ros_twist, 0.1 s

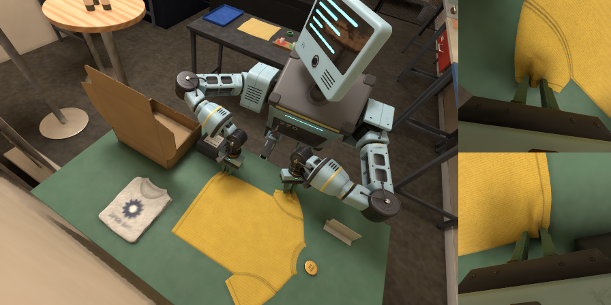R 410 -221 15, 22 -1 -98, -7 -100 0, 23. L 355 75 17, 22 13 -97, 48 -88 -1, 23. Base. Camera 912 -56 900, -56 -19 -81, -45 89 10

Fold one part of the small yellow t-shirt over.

right_twist: {linear: {x: -0.003, y: 0.015, z: 0.000}, angular: {x: 0.00, y: 0.00, z: 0.00}}
right_gripper: {position: 0.020}
left_twist: {linear: {x: 0.000, y: 0.000, z: 0.000}, angular: {x: 0.00, y: 0.00, z: 0.00}}
left_gripper: {position: 0.020}
cmd_vel: {linear: {x: 0.000, y: 0.000}, angular: {z: 0.00}}
